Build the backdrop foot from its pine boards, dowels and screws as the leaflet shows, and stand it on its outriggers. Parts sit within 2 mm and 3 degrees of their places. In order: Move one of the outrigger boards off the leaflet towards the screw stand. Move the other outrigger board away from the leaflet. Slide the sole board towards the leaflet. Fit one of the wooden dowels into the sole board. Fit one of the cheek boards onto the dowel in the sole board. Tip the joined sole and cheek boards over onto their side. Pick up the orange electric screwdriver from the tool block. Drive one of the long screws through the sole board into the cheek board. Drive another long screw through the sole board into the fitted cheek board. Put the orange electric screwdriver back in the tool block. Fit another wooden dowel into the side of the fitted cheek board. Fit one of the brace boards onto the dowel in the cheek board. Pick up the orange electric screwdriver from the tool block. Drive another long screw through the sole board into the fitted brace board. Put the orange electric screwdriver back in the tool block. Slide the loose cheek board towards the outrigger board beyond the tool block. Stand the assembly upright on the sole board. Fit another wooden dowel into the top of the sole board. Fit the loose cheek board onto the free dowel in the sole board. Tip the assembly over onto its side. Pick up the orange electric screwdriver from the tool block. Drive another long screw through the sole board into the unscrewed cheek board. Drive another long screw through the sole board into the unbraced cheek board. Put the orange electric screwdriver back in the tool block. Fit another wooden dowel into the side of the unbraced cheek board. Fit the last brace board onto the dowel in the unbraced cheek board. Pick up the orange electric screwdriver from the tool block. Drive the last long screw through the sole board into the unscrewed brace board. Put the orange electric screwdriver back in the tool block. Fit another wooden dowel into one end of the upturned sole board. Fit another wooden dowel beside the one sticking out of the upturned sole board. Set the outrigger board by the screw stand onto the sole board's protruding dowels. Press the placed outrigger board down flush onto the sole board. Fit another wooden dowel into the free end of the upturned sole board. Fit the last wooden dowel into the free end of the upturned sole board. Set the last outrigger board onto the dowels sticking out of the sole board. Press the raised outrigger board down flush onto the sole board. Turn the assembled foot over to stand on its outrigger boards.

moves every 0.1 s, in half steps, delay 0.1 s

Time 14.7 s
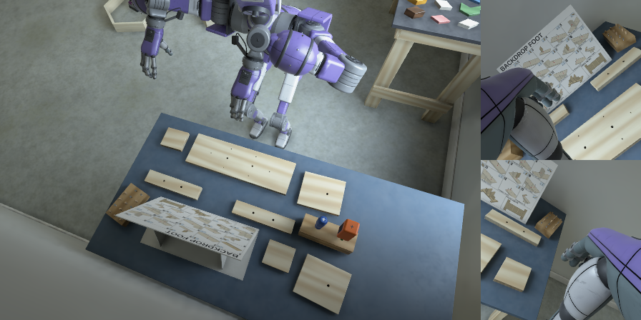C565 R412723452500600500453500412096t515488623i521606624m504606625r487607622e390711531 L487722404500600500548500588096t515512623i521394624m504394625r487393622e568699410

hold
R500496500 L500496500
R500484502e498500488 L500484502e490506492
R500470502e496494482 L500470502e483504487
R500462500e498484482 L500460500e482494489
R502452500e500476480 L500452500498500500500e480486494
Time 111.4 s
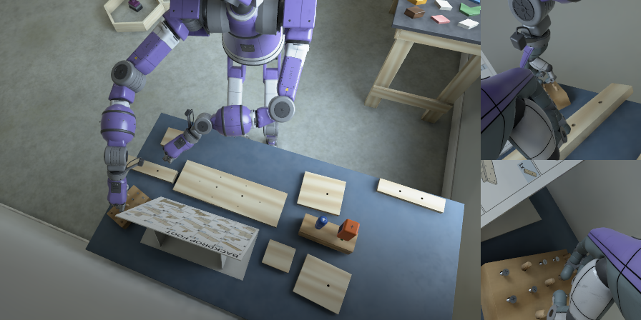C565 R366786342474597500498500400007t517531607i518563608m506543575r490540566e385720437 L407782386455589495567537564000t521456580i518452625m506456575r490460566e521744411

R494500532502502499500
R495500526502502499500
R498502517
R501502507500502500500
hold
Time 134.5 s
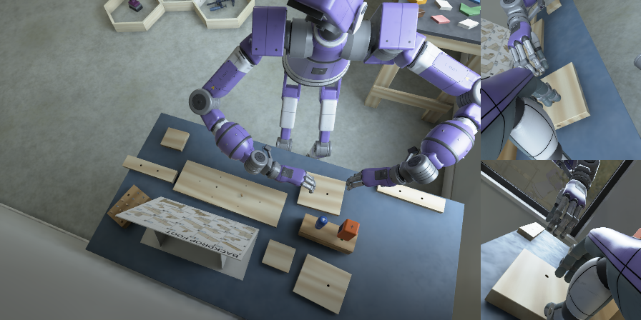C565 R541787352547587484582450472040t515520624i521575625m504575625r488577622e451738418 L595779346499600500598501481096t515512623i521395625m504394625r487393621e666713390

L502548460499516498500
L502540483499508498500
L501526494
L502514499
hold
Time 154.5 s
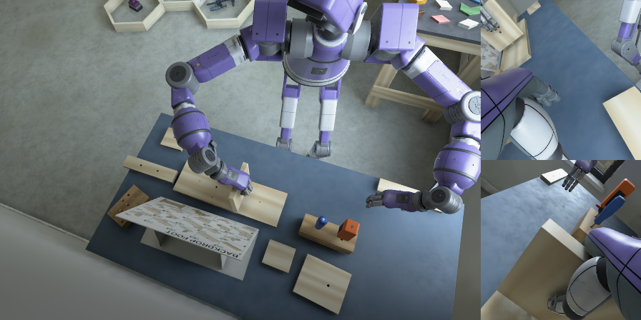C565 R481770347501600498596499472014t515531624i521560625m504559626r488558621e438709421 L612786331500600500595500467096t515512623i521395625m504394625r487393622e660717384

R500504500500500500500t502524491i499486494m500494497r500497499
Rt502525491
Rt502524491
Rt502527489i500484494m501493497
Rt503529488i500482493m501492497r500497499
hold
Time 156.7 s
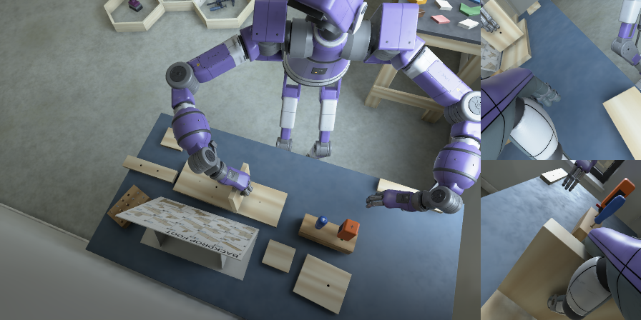C565 R482771347501600498596498472013t515531624i520560625m503559625r487558622e438710421 L612786331500600500595500467096t515512623i521395625m504394625r487393622e660717384

R498522501t502525491i500485494r501497499
R500522500t502525490i500484494m501493497
R498520501503498500500
R498518501
Rt501528489i499483493
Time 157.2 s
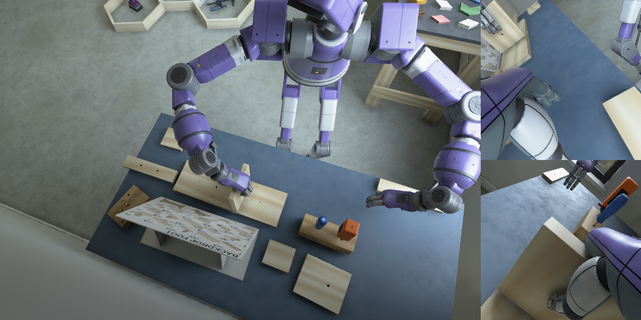C565 R481773347501600498596498473013t516531624i521560625m504559625r488557621e438710420 L612786331500600500595500467096t515512623i521395625m504394625r487393622e660717384

Rt502529488
Rt502530488i499482493r500497499
hold
Rm500493498
Rt502529489i500483494
Rt501528489
hold
Rt501525491i500485494m500494498
R498516501500500500500t501523492i501486495m500495498r500498499
Rt500521493i501487495
Rt500520493m500496498
Rt500519494i499488496r500499500
Rt500521493
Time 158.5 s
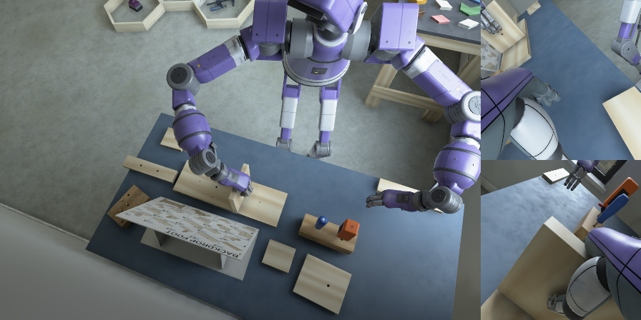C565 R482773347501600497596498473013t516531624i521560625m504559625r488557621e438710421 L612786331500600500595500467096t515512623i521395625m504394625r487393622e660717384

Rt501525491i499485495m500494498r500498499
Rt501527490i499484494r500497499
Rm501494498
Rt501525491
R498516501i500485494
R498518501t500524491
R498522501e502502493
R498526501501498502500e502502493
R498528501
R498530504t500526490
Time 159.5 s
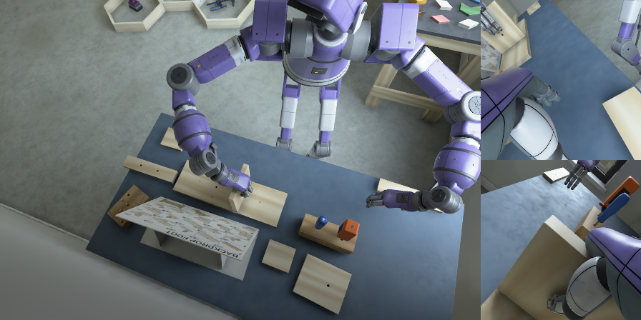C565 R482774347501600497596498473013t515530624i522559625m504558625r487557621e438710420 L612786331500600500595500467096t515512623i521395625m504394625r487393622e660718384

R498528504502498499500t503527490m500493497
R497526502
hold
R498524504
hold
hold
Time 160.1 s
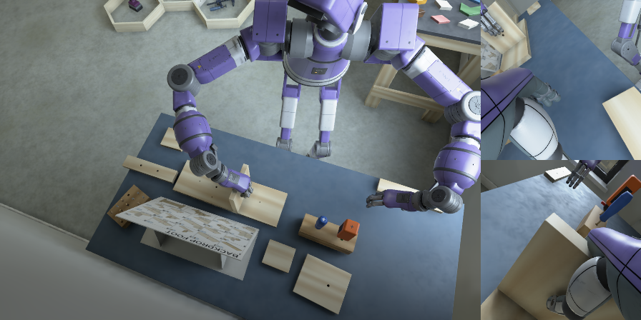C565 R482775347501600497596498474013t516530624i521559625m504558625r487556621e439711420 L612786331500600500595500467096t515512623i521395625m504394625r487393622e660717384

hold
hold
Rt502526490i498487495
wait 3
Rt502528490i500486495r500497499
hold
Rt503529489i500485494
Rt502528489
Rt502527490i499486495
hold
hold
R497526502t502526491i500487495
R497528502502498499500
R497532502t502525491m500495497
R497534502500498500500m500495498
R497536502
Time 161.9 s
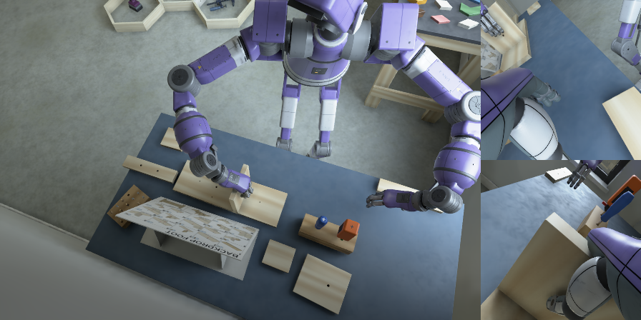C565 R482776347501600497597498474013t516530624i521558625m504557624r487555621e439711419 L612786331500600500595500467096t515512623i521395625m504394625r487393622e660717384

R496536505503498500500t502527490i500487495m501494498
hold
hold
R496536508
hold
hold
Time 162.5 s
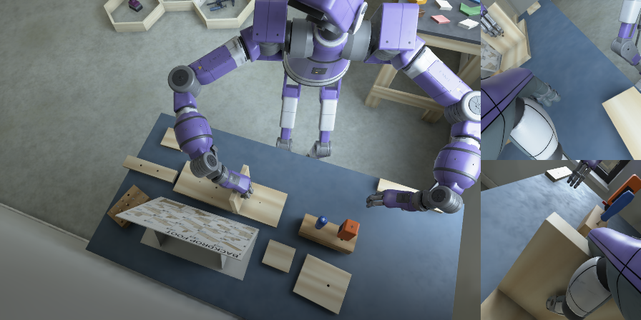C565 R482776346501600497597499474013t516530624i522558625m505557624r487555621e439711419 L612786331500600500595500467096t515512623i521395625m504394625r487393622e660718384

hold
hold
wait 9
R496532508
R496528508
R496518508
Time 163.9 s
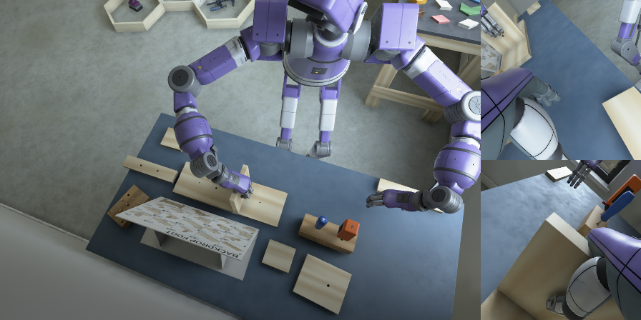C565 R482776346501600497597499475013t516530624i522558625m505557624r487556621e439711419 L612786331500600500595500467096t515512623i521395625m504394625r487393622e660718384

R496510508t502526491m500495498
R498506507
R499502506
Rt502524492i499488496
hold
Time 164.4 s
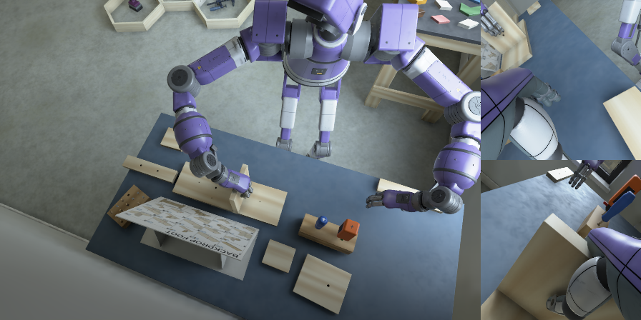C565 R481776347501600498597499475013t516530624i522559625m505558625r487556621e439711419 L612786331500600500595500467096t515512623i521395625m504394625r487393622e660717384

Rt501522493i499489496m500495498
Rt501521493i499490496r501498499
Rt501519494i499491497m500496498
R498504501t500511497i499495498m500498499r500499500
Rt500501500i500499500m500499500r499500500
Rt500499500i500501500m500501500r499501500
Rt500499500i501501500m500502500r500502500
Rt500499500i500502500m500502500r500502500
Rt500498500i500503500m500503500r500503500
Rt500493499i500508500m500509500r500511500
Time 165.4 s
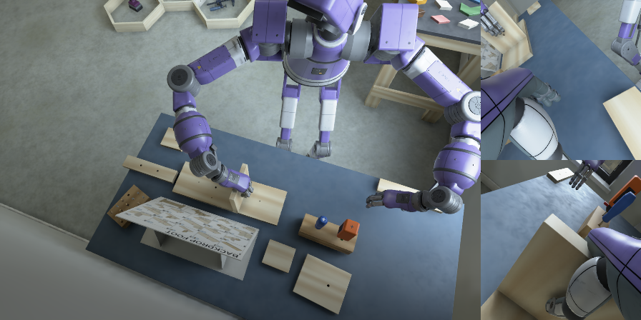C565 R481776347501600498597499475019t516527625i521562625m504561625r487559621e439711420 L612786331500600500595500467096t515512623i521395625m504394625r487393622e660717384

Rt500489499i500513500m500514500r501512500
Rt500492500i500512500m500513500r501515500
hold
hold
hold
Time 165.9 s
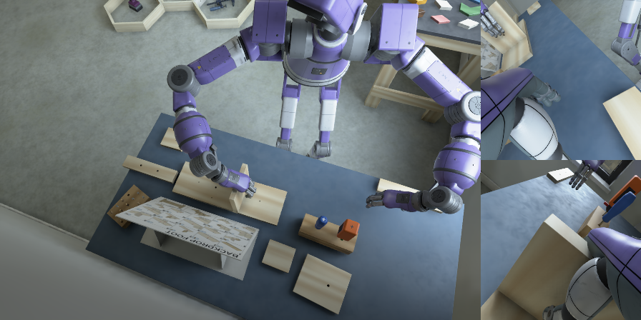C565 R481776347501600498597499475043t515517624i522575625m504575625r488576622e439711420 L612786331500600500595500467096t515512623i521395625m504394625r487393622e660717384

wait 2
R499496498
R499484498
R498464501
R500442503
R500428503e494472505
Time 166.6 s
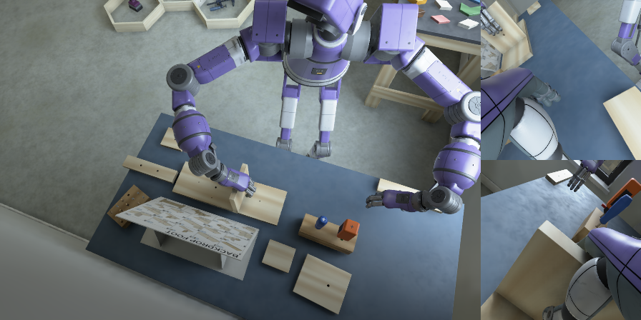C565 R481770347501600498597499475044t515517625i522576625m504576625r488577622e438708421 L612786331500600500595500467096t515512623i521395625m504394625r487393622e660717384

R500424500e494468505
R498434501
R500452500
R500472500
R500490500
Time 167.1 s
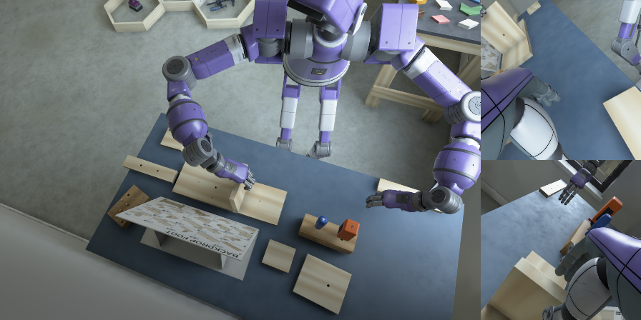C565 R481753348501600498597499475044t515517625i522576625m504576625r488577622e437703422 L612786331500600500595500467096t515512623i521395625m504394625r487393622e660718384

hold
hold
hold
hold
hold
R500500500
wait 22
R491488502
R478472502
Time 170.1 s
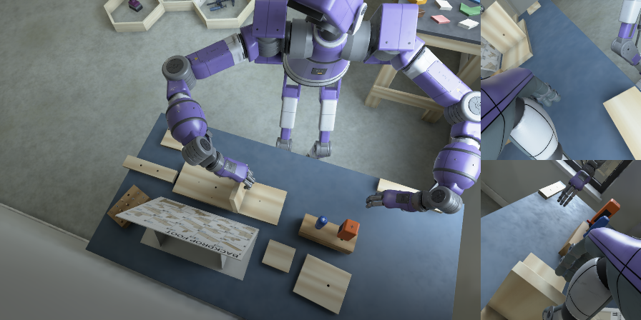C565 R481752348501600498597499475044t515517625i522576625m504576625r488577622e437703422 L612786331500600500595500467096t515512623i521395625m504394625r487393622e660718384

R461448505
R448430508
R441424508
R439420507
R439420507
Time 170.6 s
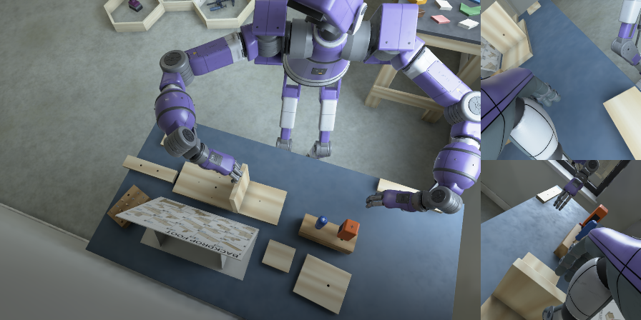C565 R468735349501600498597498475044t515517625i522576625m504576625r488577622e435698425 L612786331500600500595500467096t515512623i521395625m504394625r487393622e660718384

R443426509e500470497
R456444506e502476496
R472464504
R488484501
R496496501
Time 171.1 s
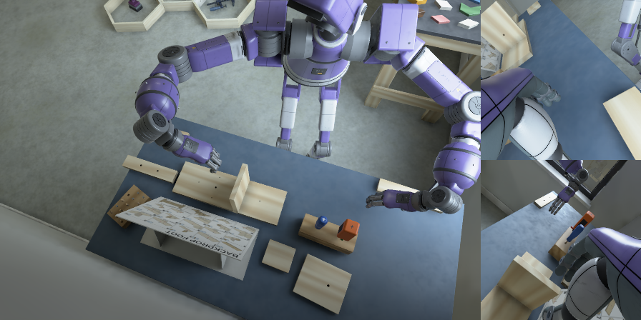C565 R457720351501600498597498475044t515517625i522576625m504576625r488577622e436693424 L612786331500600500595500467096t515512623i521395625m504394625r487393622e660718384

hold
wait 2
R502500499
hold
hold
L488488501498500501500t500492501i500504501m500504500r500504500
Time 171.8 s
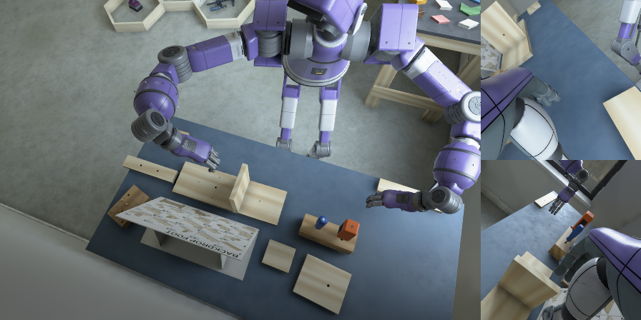C565 R456720351501600498597499475044t515517625i522576625m504576625r488577622e436693424 L612786331500600500595500467096t515512623i521395625m504394625r487393622e660718384

L477474503t500486501i500510501m500510500r500510500e504482499
L459454506496502501500t500485501i500511500m500512500r500512500
L445436510494502502500t500487500m500512500r500512500
L435426510492502503500t499487500i500508499m500512500r500512500
L435424510491502502500t499487500i500511500m500512500r500512500
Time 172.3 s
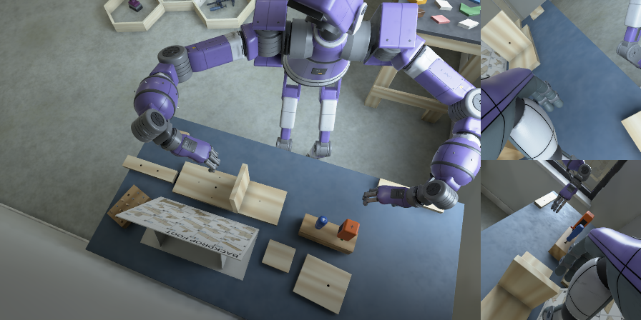C565 R456720351501600498597499475044t515517625i522576625m504576625r488577622e436693424 L602774332499600496594500467071t515494624i521408625m504408625r487408622e661712383

L435426510494502502500t500493500i500512500m500512500r500512500
L432424510494502502500t500496500i500506500m500506500r500505500
L432426510494502502500t500498500i500505500m500505500r500505500e484474479
L433426509492502503500t500496500m500501500r500503500e483470478
L429430510492502503500t502478496i500513498m500507499
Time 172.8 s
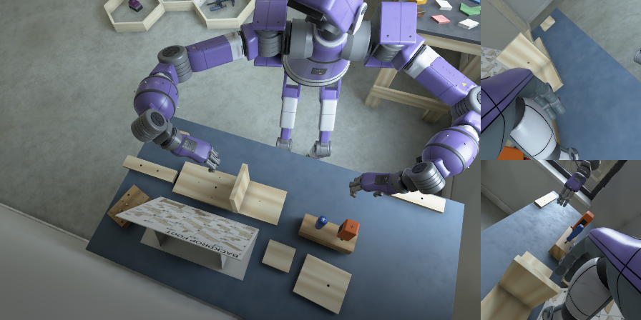C565 R456720351501600498597499475044t515517625i522576625m504576625r488577622e436693424 L585756334498599490594499465048t515484624i521421625m504421625r487420622e659707380

L426442512492502503500t501496500i500503500m500502500
L419460513491502505500t500505500i500499500
L407478514490504503500
L404492514490504503500e450494465
L403500515490504503500e446494466
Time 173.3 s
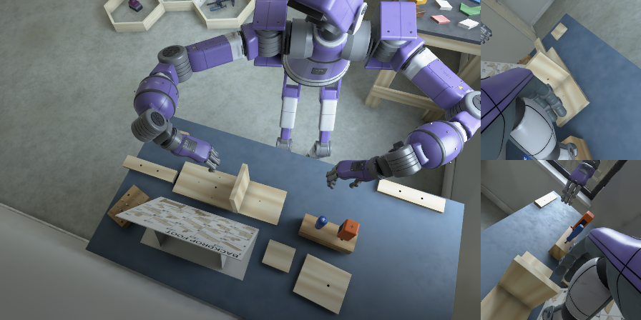C565 R456720351501600498597499475044t515517625i522576625m504576625r488577622e436693424 L560742338494598480593498462042t515481624i521424625m504424625r487423622e646703369

L400502514488502504500e435498465
L398502516488502504500e431500467
L398500516488504504500e425498469
L398500516488504504500e424496473
L400500514488502504500e423496479
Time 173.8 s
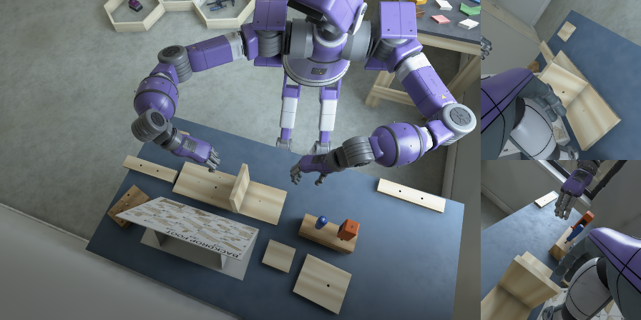C565 R456720351501600498597499475044t515517625i522576625m504576625r488577622e436693424 L535742341491595471592497460043t515482624i521424625m504424625r487423622e631702362

L403504515488502504500e421498483
L403508515488504504500e419498487
L404514514488504504500
L401518513488504504500
L404522514490502503500
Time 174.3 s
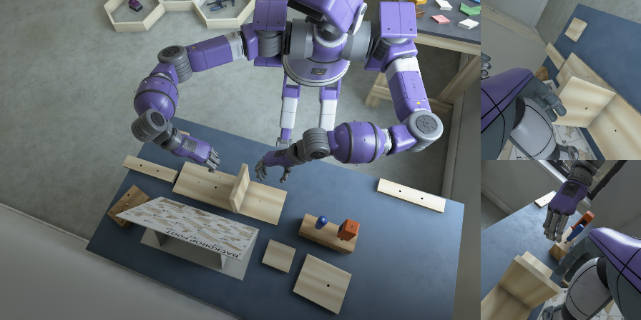C565 R456720351501600498597499475044t515517625i522576625m504576625r488577622e436693424 L507743345487591462591495458043t515482624i521424625m504424625r487423622e608701358

L409522513490502503500
L413522512489504506500
L433518509491502505500e441504513
L456512506
L481504502
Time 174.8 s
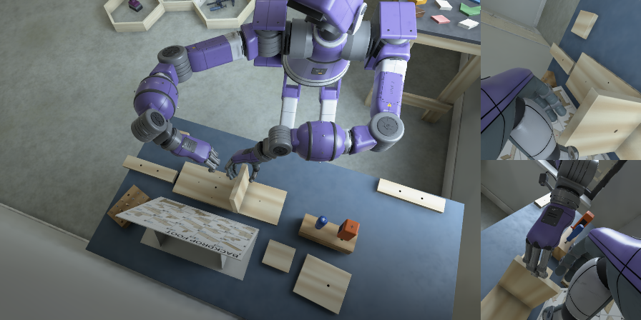C565 R456720351501600498597499475044t515517625i522576625m504576625r488577622e436693424 L482749349483587454590494456043t515482624i521424625m504424625r487423622e584704361

L497502500498502501500
hold
L500500500500500500500
L499502498
L499510496
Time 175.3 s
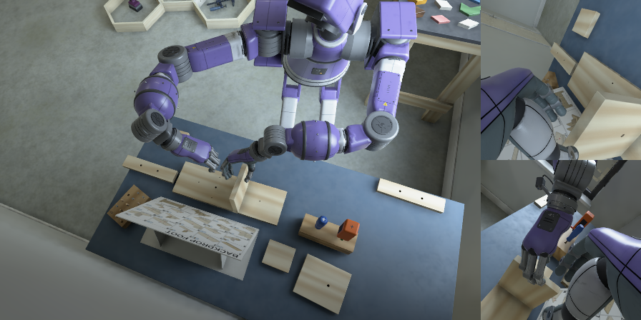C565 R456720351501600498597499475044t515517625i522576625m504576625r488577622e436693424 L481749349483587453590494456043t515482624i521424625m504424625r487423622e583704361

L498518491
L494532482
L492544476
L492544476
L493538478
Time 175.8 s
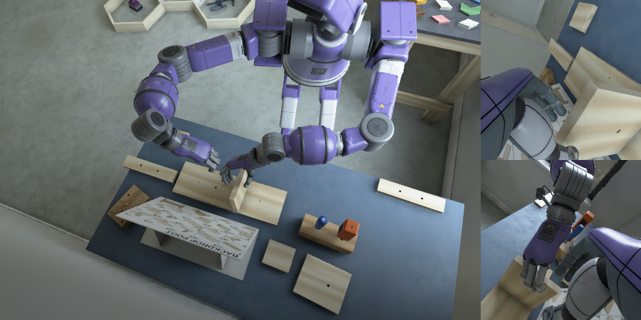C565 R456720351501600498597499475044t515517625i522576625m504576625r488577622e436693424 L480756345483587453590494456043t515482624i521424625m504424625r487423622e582708362

L495526486
L497516492
hold
hold
hold
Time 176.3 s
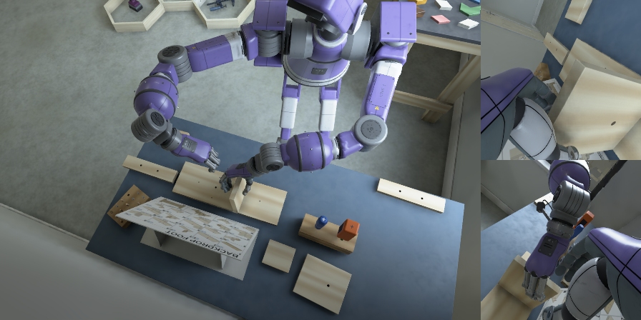C565 R456720351501600498597499475044t515517625i522576625m504576625r488577622e436693424 L478762342483587453590494456043t515482624i521424625m504424625r487423622e580712364

Lt500495500i500504500m500505500r500505500
hold
Li500504500m500505500r500505500
Lt500497500i500504500m500505500r500505500
Lt500497500i500504500m500505500r500505500
Li500504500m500505500r500505500
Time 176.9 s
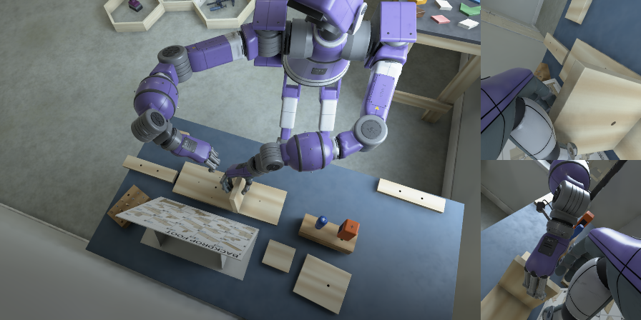C565 R456720351501600498597499475044t515517625i522576625m504576625r488577622e436693424 L478762342483587453590494456033t515478624i521429625m504430625r487429622e580712364

Lt500497500i500504500m500505500r500505500
Lt500497500i500504500m500505500r500505500
Lt500497500i500504500m500505500r500505500
Lt500497500i500504500m500505500r500505500
Lt500496500i500504500m499500500r500505500
